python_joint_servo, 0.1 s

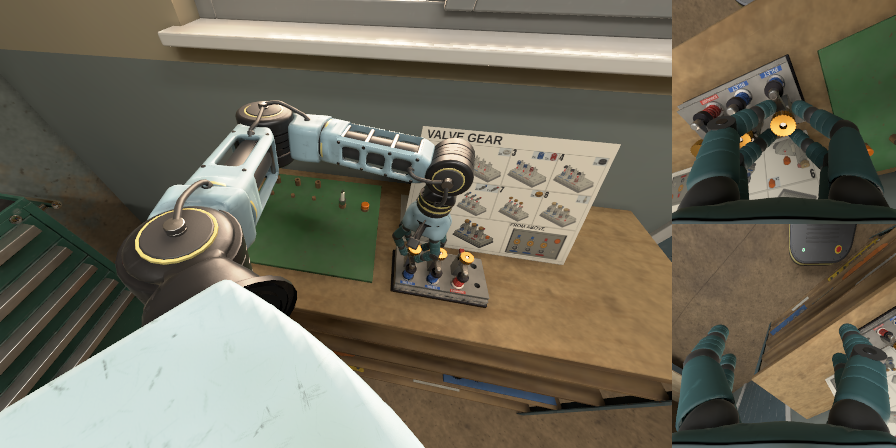R joints -5 135 22 118 -44 80 125, 376 -263 304, 0 0 -100, 0 100 0, 112, tips 19 -66 131, 19 66 131, -19 66 131, -19 -66 131. L joints 83 53 -86 114 -95 90 168, 430 189 112, 0 0 -100, -29 96 0, 15, tips 19 16 131, 19 -16 131, -19 -16 131, -19 16 131. Torso joints 690. Base. Head 51 50. Camera 102 60 565, 40 50 -77, 78 -63 0
right.servo_j([-0.091, 2.358, 0.390, 2.058, -0.767, 1.401, 2.185])
right.gripper.move(0.112)
right.move_thumb(0.019, -0.066, 0.131)
right.move_index(0.019, 0.066, 0.131)
right.move_middle(-0.019, 0.066, 0.131)
right.move_ring(-0.019, -0.066, 0.131)
left.servo_j([1.445, 0.934, -1.509, 1.997, -1.660, 1.568, 2.926])
left.gripper.move(0.015)
left.move_thumb(0.019, 0.016, 0.131)
left.move_index(0.019, -0.016, 0.131)
left.move_middle(-0.019, -0.016, 0.131)
left.move_ring(-0.019, 0.016, 0.131)
torso.move(0.690)
base.move(0.000, 0.000, 0.000)
head.move(0.889, 0.875)

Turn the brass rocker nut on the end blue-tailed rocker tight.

left.servo_j([1.445, 0.934, -1.509, 1.995, -1.660, 1.567, 2.915])
left.gripper.move(0.004)
left.move_thumb(0.019, 0.011, 0.131)
left.move_index(0.019, -0.010, 0.131)
left.move_middle(-0.019, -0.011, 0.131)
left.move_ring(-0.019, 0.011, 0.131)
